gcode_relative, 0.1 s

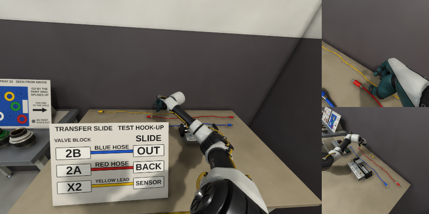R 556 -616 88, 39 16 -91, 79 -56 24, 16, tips 15 25 124, 15 68 125, 6 44 74, -10 41 66, -21 39 60. Base. Head -50 30. Camera 85 -75 560, 52 -66 -54, -76 -65 5

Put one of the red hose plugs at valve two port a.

G91 G1 X-0.2 Y-0.9 Z-1.7 A4.0 B-0.7 C-1.3 S16.2
